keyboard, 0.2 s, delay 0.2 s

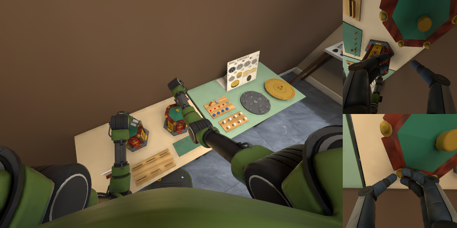R 68 803 573, -6 100 -3, -80 -7 -59, 7, tips 0 -15 145, 12 12 146, -12 7 146. L -243 724 366, 26 91 33, -80 0 60, 46, tips 0 32 146, 12 -31 146, -12 -31 147. Base. Head -3 60. Camera 1823, 0 87 50, 100 0 0

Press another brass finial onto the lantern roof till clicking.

R> f3 x7 thumb 0 0 1 index 0 0 1
